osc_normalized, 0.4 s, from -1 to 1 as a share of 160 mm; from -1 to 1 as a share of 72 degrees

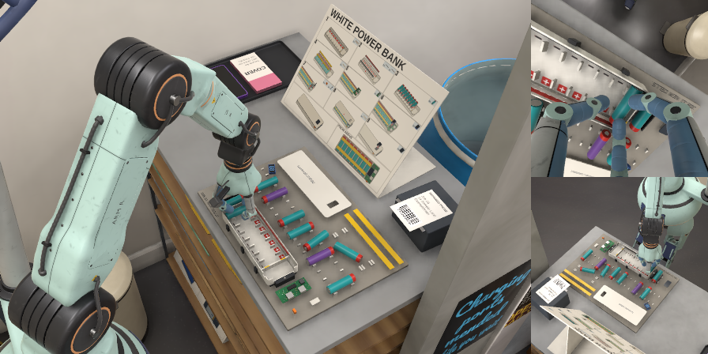R 377 212 48, 0 1 -100, -3 100 1, 28, tips 0 -23 146, 20 10 146, -19 10 146. Base. Camera 40 -531 1062, 32 59 -74, 88 -48 0

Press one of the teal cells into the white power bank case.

[0.162, 0.113, 0.148, 0.000, -0.007, 0.000, 0.46, 0.000, -0.025, 0.000, 0.030, 0.028, 0.003, -0.034, 0.025, 0.005, 0.000, 0.000, 0.000]
